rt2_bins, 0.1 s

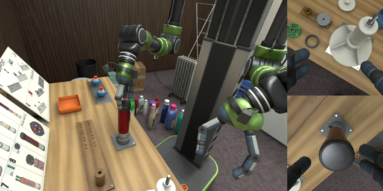R 510 -81 225, 1 0 -100, -83 -55 -1, 66, tips 0 -42 145, 12 41 146, -12 41 147. L 511 290 259, 52 8 -85, 16 -99 0, 69, tips 0 44 146, 12 -43 147, -12 -43 147. Base. Camera 826 335 573, -61 -60 -52, -74 67 8

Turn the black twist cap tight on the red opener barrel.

0 126 123 140 123 121 140 121 128 128 128 128 128 128 128 128 128 128 128 128 128 128 128 114 128 128 128 128 128 128 128 128 128 128 128 128
